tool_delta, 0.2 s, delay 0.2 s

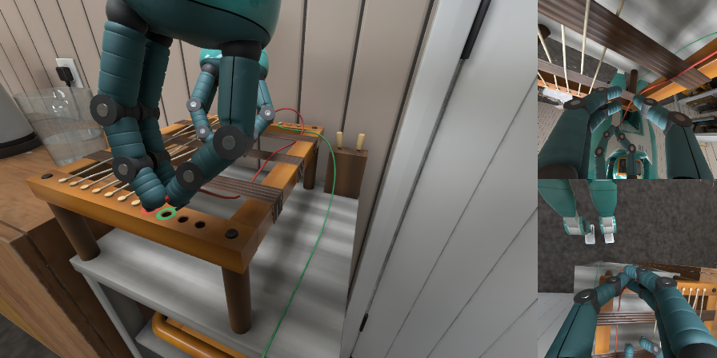R -65 77 131, -25 94 -22, -95 -20 23, 0, tips 0 -6 147, 12 3 148, -12 6 148. L -49 106 275, -4 81 -59, 99 8 5, 14, tips 0 16 146, 12 -15 147, -12 -15 146. Base. Head 12 30. Camera 280, 0 50 87, 100 0 0

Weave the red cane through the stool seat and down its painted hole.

R546509485474492488500t500506497i500495498m500495498 L472483491496480403499t500500500i500499500m500499500 B500500500
